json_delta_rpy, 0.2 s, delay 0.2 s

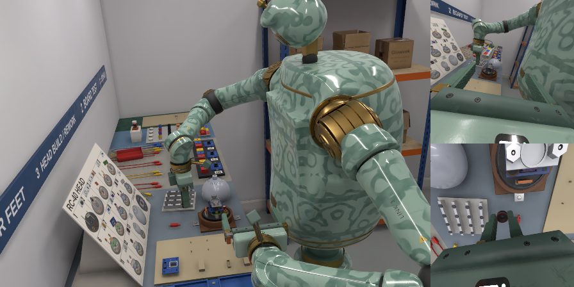R 396 -213 62, -1 -1 -100, -16 99 -1, 24. L 243 144 208, 2 -100 -1, -100 -2 0, 110. Base. Camera 380 923 718, -8 -92 -37, -99 11 -7

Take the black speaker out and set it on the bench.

{"right": {"position": {"x": 0.6, "y": -0.3, "z": -9.0}, "rotation": {"roll": -0.4, "pitch": 0.1, "yaw": -0.5}, "grip": 0.19}}
